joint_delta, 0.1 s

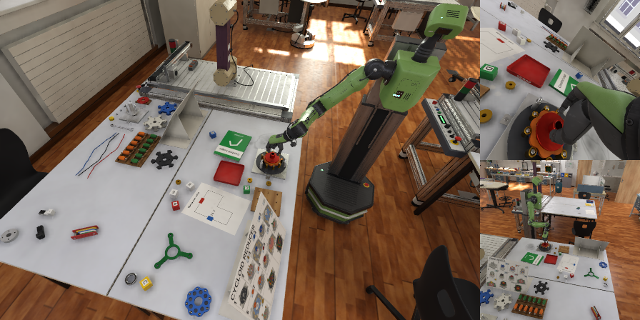R joints 19 38 83 -98 77, 484 -519 837, 0 1 -100, 2 -100 -1, 23, tips 15 20 125, 15 73 125, 6 44 74, -10 41 66. Torso joints 687. Base. Camera 1421 -336 1789, -62 -26 -74, -41 91 3

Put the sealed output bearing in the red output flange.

R532491513519409499t500500500i500500500m500499500r500500500 B500500500
